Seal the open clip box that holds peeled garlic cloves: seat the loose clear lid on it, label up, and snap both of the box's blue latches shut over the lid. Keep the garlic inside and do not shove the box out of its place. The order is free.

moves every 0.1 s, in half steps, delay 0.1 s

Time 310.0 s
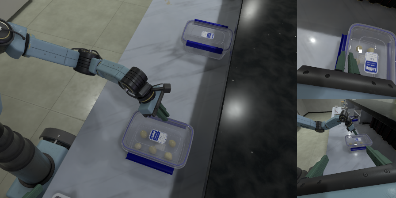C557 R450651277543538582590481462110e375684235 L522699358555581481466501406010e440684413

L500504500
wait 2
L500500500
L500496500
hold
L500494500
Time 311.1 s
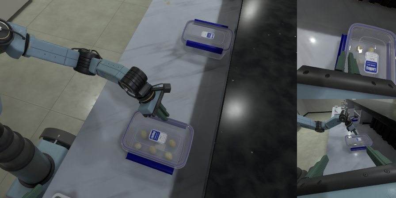C557 R450651277543538582590481462110e375684235 L522699358555581481466501406010e440684413

L500504500
L500504500
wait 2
L500502500
L500500500500500500540
L500500500500500500540
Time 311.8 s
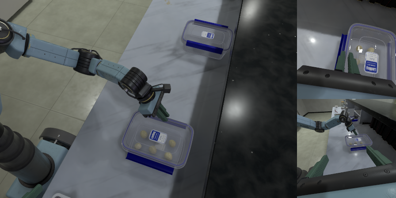C557 R450651277543538582590481462110e375684235 L522699358555581481466501406010e440684414

L500500500500500500540
L500500500500500500540
L500500500500500500540
L500500500500500500540
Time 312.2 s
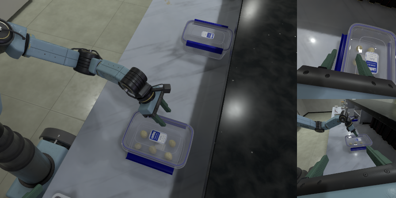C557 R450651277543538582590481462110e375684235 L522699358555581481466501406070e440684414

L500500500500500500532
hold
hold
hold
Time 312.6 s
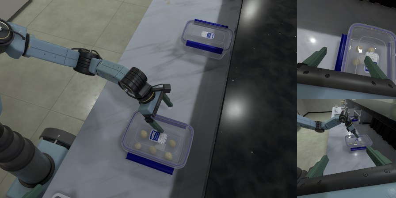C557 R450651277543538582590481462110e375684235 L522699358555581481466501406109e440684414

hold
L501506498
L501514498498500499500
L500526500498500501500
L500540500497500503500
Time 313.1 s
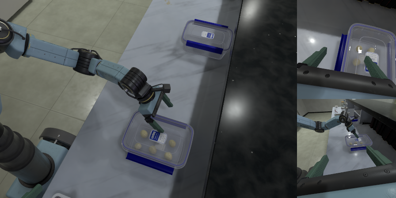C557 R449651277543538582590481462110e375684235 L522700358556580479466499406109e440685414

L500554500490500507500
L500564500482500512500
L499566498479500515500
L497564495479500517495
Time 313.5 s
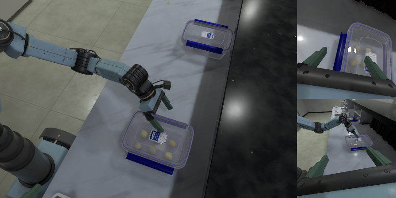C557 R449651277543538582590481462110e375684235 L522703358552577462466478409109e436688417

L497560495481500516500
L497556497485498517496
L497554495485500517500
L497554495484500514495
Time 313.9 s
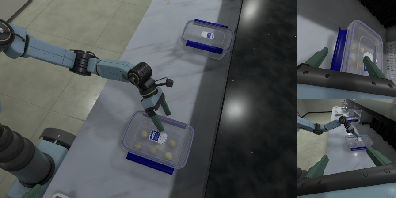C557 R449651277543538582590481462110e375684235 L522706356544569443469452418103e433691418

L495552495484500514500
L497552495486500515495
L497548495484500514500
L497542497488500513471
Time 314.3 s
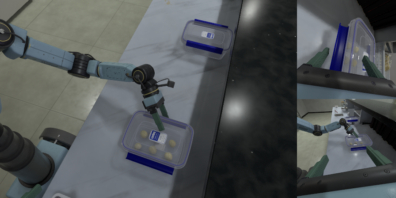C557 R449651277543538582590481462110e375684235 L521708354538557427473432432097e431694417

L498532499511500505500
L502530509536498498500
L501532511546500492500
L499536504550502491500
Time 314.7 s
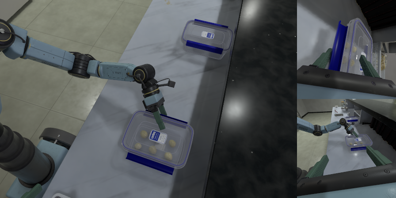C557 R449651277543538582590481462110e375684235 L522706354540561432472437427076e432692417

L495538496550502493500
L495536495547502494481
L494538492547502494500
L493538494547502494500
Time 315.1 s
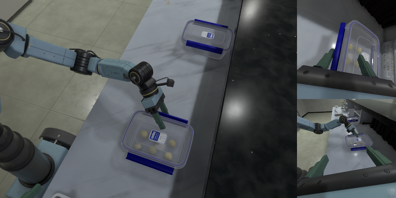C557 R449651277543538582590481462110e375684235 L522703354546573450468461414061e436688417

L495540496549502497500
L493538494549502497500
L494538492549500495500
L494538492547500494505
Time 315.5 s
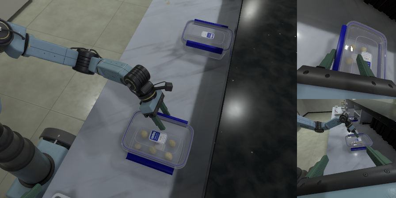C557 R449651277543538582590481462110e375684235 L522701354550580467467482407060e439685415

L493538490541502495500
L493542488534502499500e511488484
L493544490524502503500e507490490
hold
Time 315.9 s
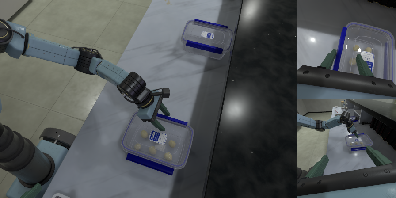C557 R449651277543538582590481462110e375684235 L521699353555582483468502405058e442681413

hold
hold
hold
hold
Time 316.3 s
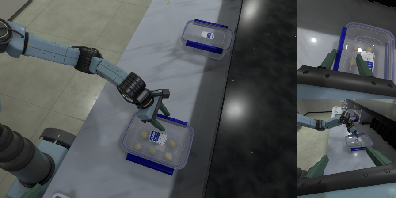C557 R449651277543538582590481462110e375684235 L521699353555582483468503405057e442681413

hold
hold
L495538496513502506519
L496528499
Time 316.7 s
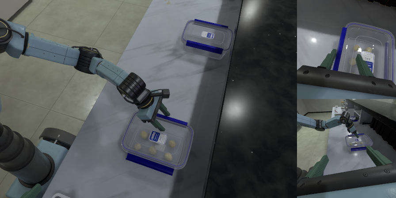C557 R449651277543538582590481462110e375684235 L521699354555582484468503405061e443681413

L496518499
L498506499512502503500
L498494499
L495480495
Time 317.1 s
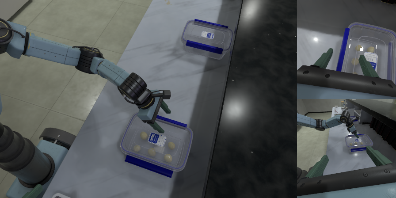C557 R450651277543538582590481462110e375684235 L521698353554583487467507406076e444679412

L490470476512502495500e518472486
L484464452519502491500e528454475
L478470438526502489500e528450458
L476480431531502486525e526448443
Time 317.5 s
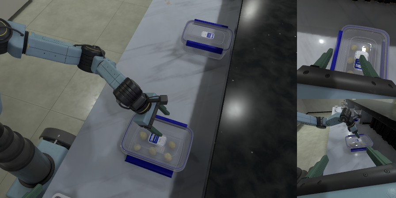C557 R450651277543538582590481462110e375684235 L518691344558581497467521408076e449671406

L474490428531502484500e521450433
L475496427531502484500e515452425
L475506427531502486500e507454417
L476516429531502486500e497460412
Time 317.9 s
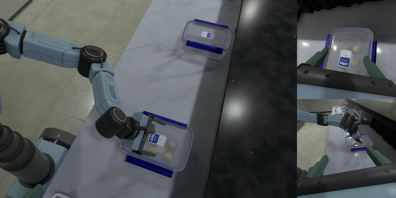C557 R450651277543538582590481462110e375684235 L513690330567573514469544415101e452663395

L476528435531502484500e488470409
L478540444531502484500e479480411
L487540463524502488500e479490432
L496536484517502492500e485496458
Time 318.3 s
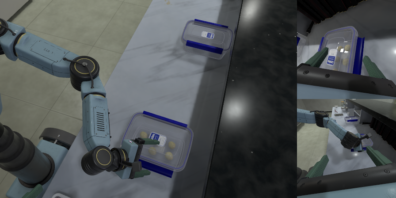C557 R450651277543538582590481462110e375684235 L509697316575559530476567430101e448655371

L499524498510502494500
hold
hold
L500500500499500502500
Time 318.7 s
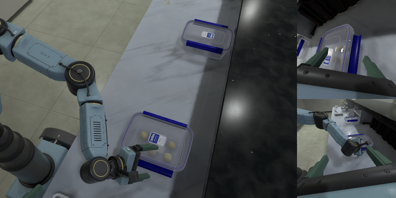C557 R450651277543538582590481462110e375684235 L508700316577555532477571433101e447655369

hold
hold
hold
hold
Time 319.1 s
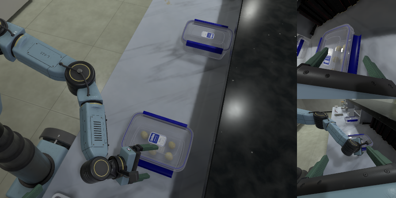C557 R450651277543538582590481462110e375684235 L508700316577556532476571433101e447655369

hold
hold
hold
hold
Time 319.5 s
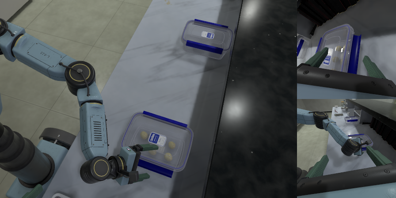C557 R450651277543538582590481462110e375684235 L508700316577556532476571433101e447655369

hold
hold
hold
hold
